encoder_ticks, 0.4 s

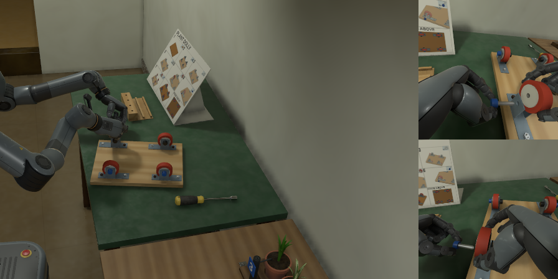R joints 48 28 -77 100 8 -58 125, 550 132 894, 10 61 -79, 97 -23 -6, 34, tips 19 12 124, 27 80 125, 6 45 64, -14 43 56. L joints 5 17 5 102 52 -71 22, 562 220 860, -6 -72 -69, -99 -6 15, 4, tips 17 -31 123, 25 -59 125, 6 -45 63, -14 -43 56. Torso joints 684. Base. Camera 513 -1473 2022, 21 79 -58, 98 -19 9
2600,2364,1175,3185,2140,1385,3467,34,19,12,124,27,80,125,6,45,64,-14,43,56,2102,2237,2107,3211,2639,1238,2302,4,17,-31,123,25,-59,125,6,-45,63,-14,-43,56,684,0,0,2048

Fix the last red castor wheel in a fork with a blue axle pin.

2573,2350,1163,3146,2106,1416,3474,18,21,56,111,23,37,109,6,45,64,-13,43,56,2098,2234,2103,3220,2634,1238,2307,0,19,-39,122,24,-52,123,6,-45,64,-13,-43,56,684,0,0,2048
